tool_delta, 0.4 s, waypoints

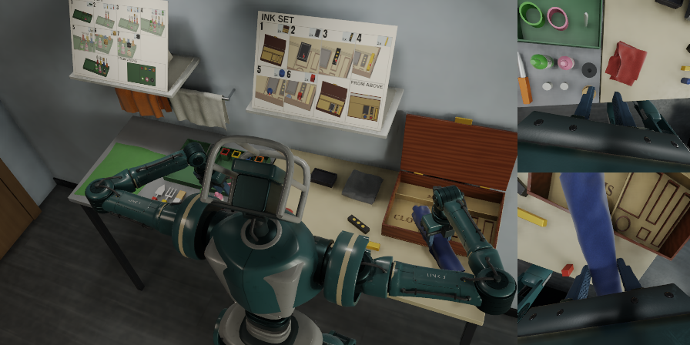R 343 1369 865, 0 100 2, 97 -1 23, 47. L -317 1331 1099, 25 97 4, 82 -19 -54, 33. Base. Camera 1512, -11 75 65, 99 15 0

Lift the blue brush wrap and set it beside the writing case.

R514505494500501536498 L500500500501500500500 B500500500
